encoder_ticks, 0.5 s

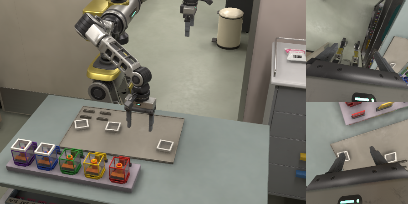R joints -5 120 -30 84 -59 61 73, 312 -622 140, -1 -11 -99, -100 3 1, 75. L joints 121 3 -95 78 -59 94 -106, 400 -53 307, 0 0 -100, 0 -100 0, 110. Torso joints 458. Base. Camera 676 -1867 1123, -20 80 -56, 97 24 0
1990,3413,1702,3004,1381,2743,2873,75,3428,2083,971,2931,1377,3119,847,110,458,0,0,2048

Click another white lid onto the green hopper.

1564,3411,2059,2917,1377,2674,2991,75,3428,2083,972,2932,1377,3118,847,110,458,0,0,2048
